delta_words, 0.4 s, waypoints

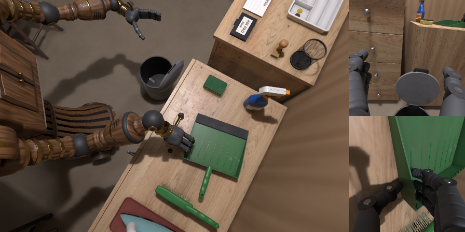R 42 910 55, 53 78 -33, 74 -61 -27, 14, tips 0 -16 145, 23 16 146, 0 16 146, -23 16 146. L -136 993 686, 83 7 -55, -55 -1 -84, 126, tips 0 76 145, 23 -74 147, 0 -74 147, -23 -74 147. Camera 1740, -1 98 20, 100 1 0

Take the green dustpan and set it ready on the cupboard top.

R down 1 close 14t500508500i500492500m500492500r500492500 L down 1
